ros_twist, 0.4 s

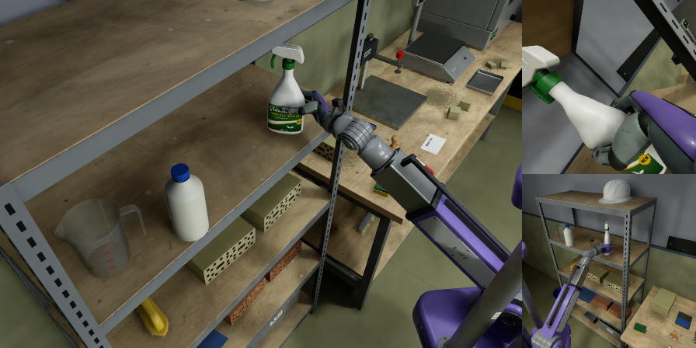R 517 572 589, 29 95 -9, 96 -29 0, 49, tips 15 13 123, 21 77 123, 4 78 123, -13 78 119, -28 78 107. Camera -466 726 1300, 70 -6 -71, -8 -100 -1

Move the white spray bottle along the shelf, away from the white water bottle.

twist: {linear: {x: 0.138, y: -0.114, z: -0.001}, angular: {x: 0.01, y: 0.00, z: -0.71}}
gripper: {position: 0.034}
thumb: {thumb_x: 0.000, thumb_y: 0.000, thumb_z: 0.000}
index: {index_x: 0.000, index_y: 0.000, index_z: 0.000}
middle: {middle_x: 0.000, middle_y: 0.000, middle_z: 0.000}
ring: {ring_x: 0.000, ring_y: 0.000, ring_z: 0.000}
little: {little_x: 0.002, little_y: 0.003, little_z: 0.002}
